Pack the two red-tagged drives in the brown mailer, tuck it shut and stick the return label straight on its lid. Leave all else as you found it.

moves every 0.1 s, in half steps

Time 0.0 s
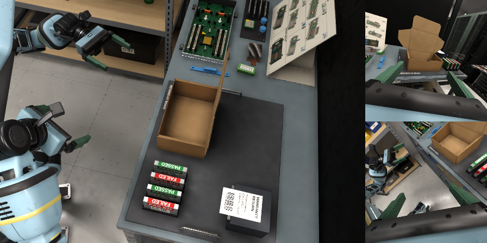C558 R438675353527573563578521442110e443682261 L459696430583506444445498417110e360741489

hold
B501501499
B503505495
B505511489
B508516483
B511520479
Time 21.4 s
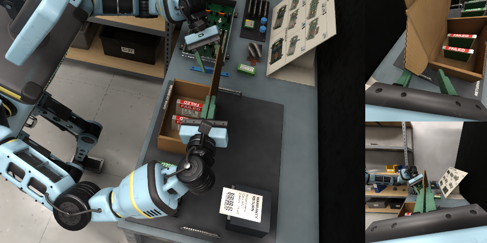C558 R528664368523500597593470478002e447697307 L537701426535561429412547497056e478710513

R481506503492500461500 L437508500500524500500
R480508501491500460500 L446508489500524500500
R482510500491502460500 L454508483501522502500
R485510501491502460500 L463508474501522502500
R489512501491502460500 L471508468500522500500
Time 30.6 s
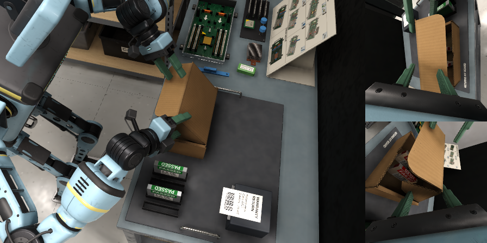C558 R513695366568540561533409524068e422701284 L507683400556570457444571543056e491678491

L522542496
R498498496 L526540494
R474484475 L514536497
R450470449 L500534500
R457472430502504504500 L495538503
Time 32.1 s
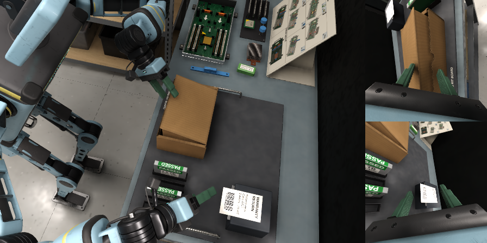C558 R527697313574542553552415494068e412699278 L503710401557570457444571543056e489694496

R561554465512512510500 L500554500
R546550484508508507500 L500544500
R527532496504506503500 L500532500
R512514501501504502500 L500516500
L498500501
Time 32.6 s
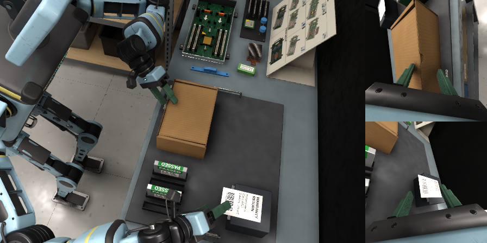C558 R536707310575543551556418487068e420702283 L503718401557570457444571543057e488700497

L499460503
L501414506498498505500
L514400520491494513500
L528414531487492520500
L522450522492494515500
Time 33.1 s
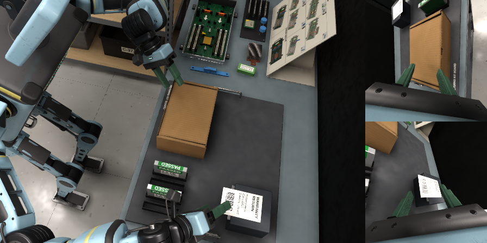C558 R536707310575543551556418487068e420702283 L506698406551573455435567536056e489690499

L508482507
hold
hold
hold
R517508512
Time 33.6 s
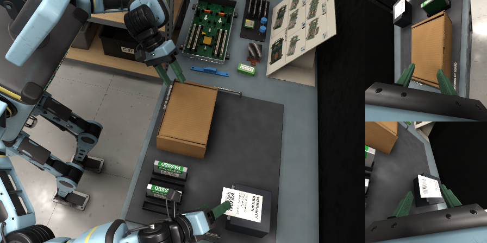C558 R536707310575543551556418487068e420702283 L507697406550574455434567536056e489689500

R533518522
R540522527
R538520523
R522512514
hold
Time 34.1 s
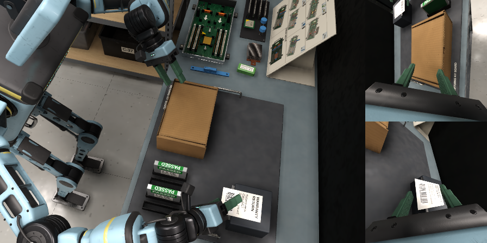C558 R545711315575543551556418487068e428703289 L507697406550574455434567536056e489689500

hold
hold
R500500500500500500460 L500502500500500500460
R500500500500500500460 L500500500500500500460
R500500500500500500460 L500500500500500500460
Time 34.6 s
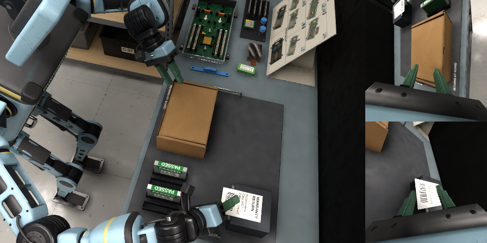C558 R545711315575543551556418487044e428703289 L507697406550574455434567536032e489689500

R500500500500500500460 L500500500500500500461
R500500500500500500463
hold
hold
hold
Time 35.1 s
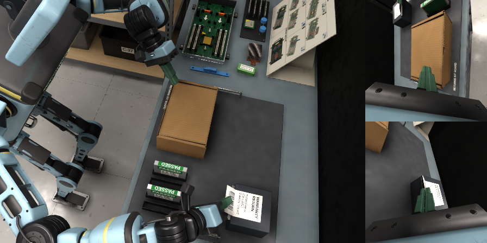C558 R545711315575543551556418487000e428703289 L507697406550574455434567536000e489689500

R502496499 L503500501498500501500
R506478499 L516500501491496513500
R508456498 L529500499486490525500
R511446499 L534500501483486529500
R513442498 L533500499481488529500
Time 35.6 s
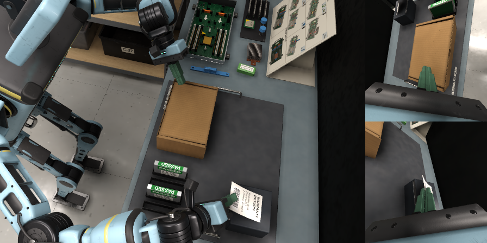C558 R546703315575543551556418487000e430699289 L512697406542576451423558525000e488692501

R514438497 L534500501481488529500
R512434501 L536500500481488529500
R500440527 L535500498481488529500
R484454554500502500500 L533498499481488529500
R469474578 L533498499483488529500
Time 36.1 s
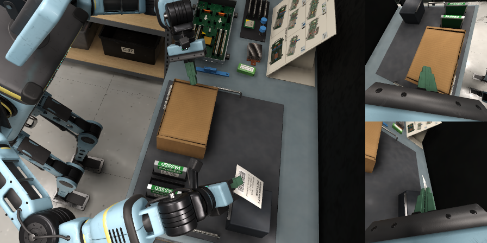C558 R546686323575543551556418486000e434691290 L522697406524576440406534506000e487695501

R457492593 L533498499483488529500
R453500599e480500483 L534498497481486529500
R454500601500500500500 L535498498481486529500
R454500601 L535498498481488529500
R454500601500500500500 L533496499483490529500
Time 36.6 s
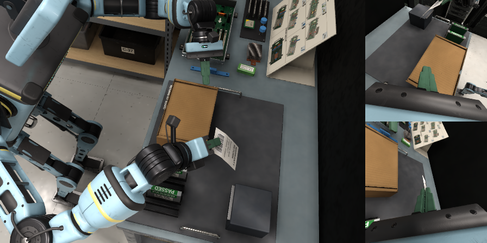C558 R534686351575543550556418486000e430691287 L532696405510570429401505491000e488698498

R453500599 L520498499490494516500
R453498599
R453498599 L500500500500498500500
R454500601
R455506598 L500500500
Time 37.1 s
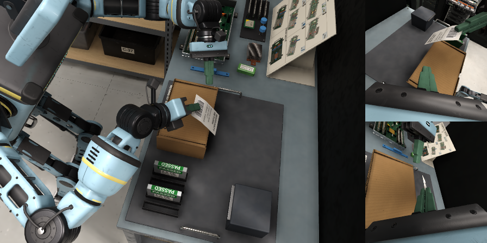C558 R521686379575543551556418487000e436692292 L533696405508568427401500488000e488699497

R458512592
R472520561
R487524529
R495516507
hold
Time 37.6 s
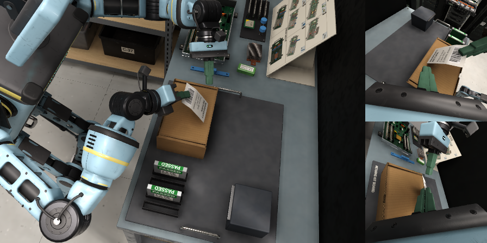C558 R516691390575543551556418487000e441695298 L533696405508568427401500488000e488699497

hold
hold
R502500499
hold
hold
hold
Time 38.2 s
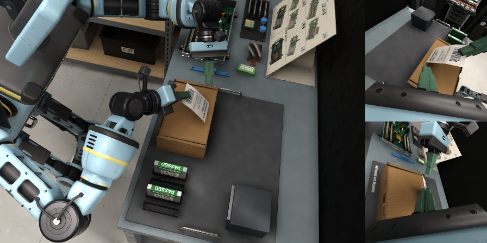C558 R516691390575543551556418487000e441695298 L533696405509568427401500488000e488699497

R502514504
R502528508
R495534507
R487530506e491516495 L499502494
R482528504e490514494 L492508461
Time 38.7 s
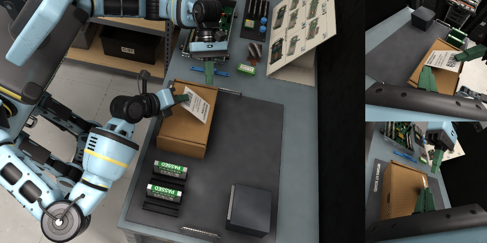C558 R515696391574543551556418487000e440699299 L533696405509568427401500488000e488699496

R480528505e490518494 L486518427
R484532503e491520495 L482526413
R487532502 L481530420
R490532503 L482544451
R492532502 L487554478
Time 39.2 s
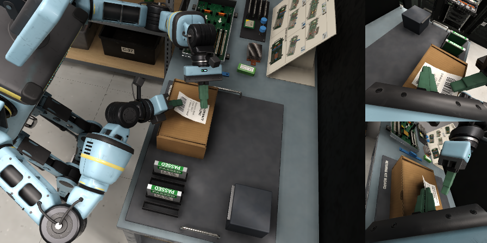C558 R511706392575543551556418487000e437704298 L529704386508568428401500488000e490702485

R496520502 L493548495
L497534499
L500516500
L500514500
R500502500500498500500
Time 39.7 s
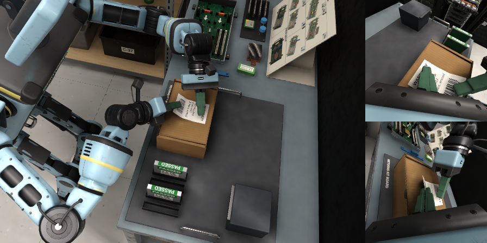C558 R510708392575543551556418486000e437706298 L528710385509567427401500488000e488706486

hold
hold
R500500500500500500513
R499498498
hold
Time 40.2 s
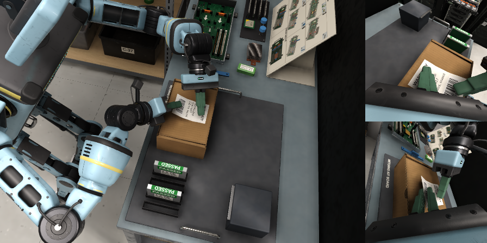C558 R510708392575542551556418487013e436706297 L528710385509567426401500488000e488706486

R496496496 L498514505
R482490486 L485514523
R466480472 L469516542
R457470454 L453516541
R459464440 L440516527
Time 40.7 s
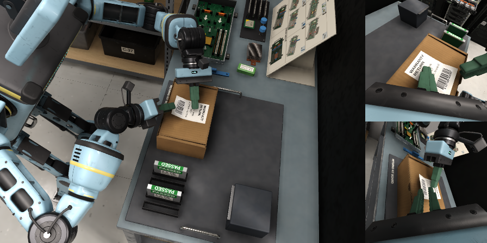C558 R503704386575542551556418487013e431704291 L521710392509567426401501488000e486708494

R478464424e444458445 L435516517
R501468415 L438514510e489504528
R512470412 L454514492
R513470413 L472512471
R512470412 L488512457
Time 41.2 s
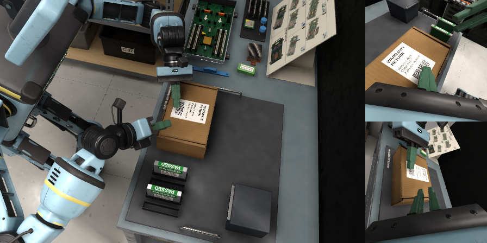C558 R501694364575542551556418486013e414694278 L508711391509567427401501488000e485709497

R513470413 L502512454
R509480437498500501500 L528512466
R507488465 L552512479
R506496486 L563512487
L564512486
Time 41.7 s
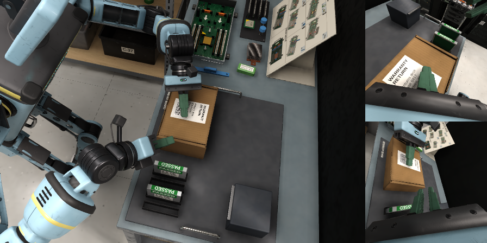C558 R503689349575543551556418487013e406690274 L514710383509567427401500489000e487708488

L566512485
L564514489
L547514510
L529514532
L517516543
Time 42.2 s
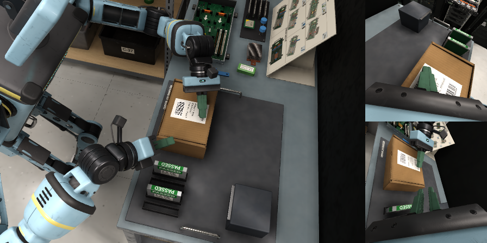C558 R503689349575543551556418487013e406690274 L529710384509567426401500489000e489705484

R500500500 L510516542
L503516525
hold
L501516502
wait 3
R504502500
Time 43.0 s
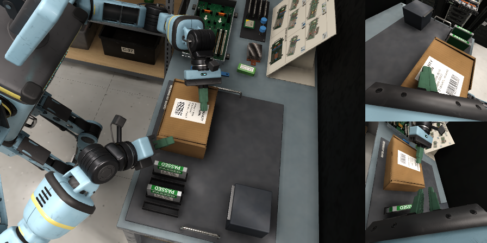C558 R503689349575543551556418487013e406690274 L530710389509567426401501488000e488705489

hold
hold
hold
R503498492500500500540 L502472504503500501540
R503494483500500500540 L499432512503498501540
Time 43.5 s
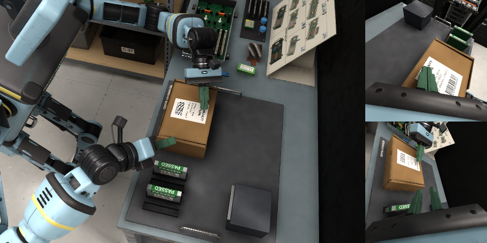C558 R503689348575543551556418487027e406690274 L530706390509568427401500488007e488704488

R501490479500500500540 L490414534500492500540
R500490482500500500540 L478430560498486501540
R499492485500500500540 L474444578497480499540
R502494486500500500527 L472454583495480498540
R501494488 L470458584496480500532
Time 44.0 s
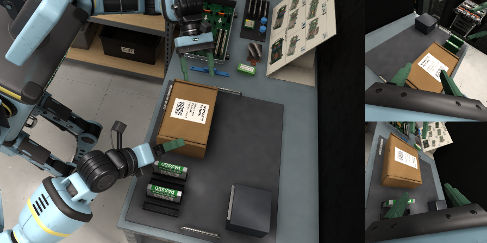C558 R503687343575543551556418487090e403689273 L524689408521565427404500473079e486697503

R500496491 L473462580496480500500
L480472559497486499500
L488484535498492501500
L495492513
hold
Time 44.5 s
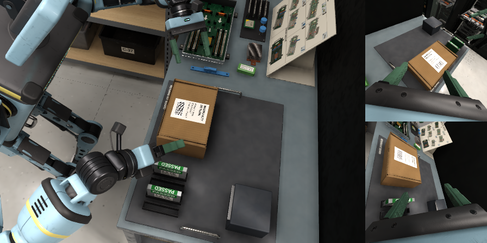C558 R503686342575543551556418487090e403689273 L520683420528564429407500464090e481695515

hold
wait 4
R498500501
hold
hold
hold
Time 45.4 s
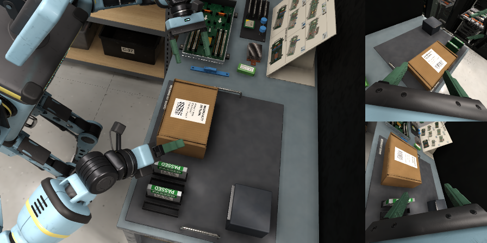C558 R503686343575543551556418487090e403689273 L520683419528564428407500464090e481695515

hold
hold
hold
hold
hold
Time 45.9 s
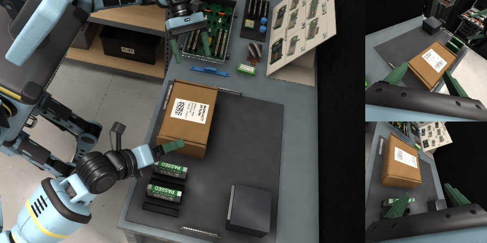C558 R503686343575543551556418487090e403689273 L520683419528564428407500464090e481695515

done
